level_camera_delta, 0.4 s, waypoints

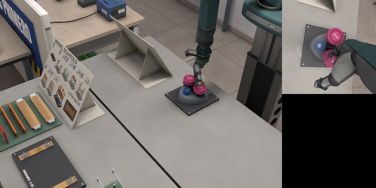R 290 1113 1362, 1 80 -60, 0 60 80, 52, tips 15 1 124, 15 92 125, 6 44 74. Base. Camera 1269, 0 66 75, 100 0 0

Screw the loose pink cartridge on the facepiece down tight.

R535500497500395500501i500500500m500500500 B500500500
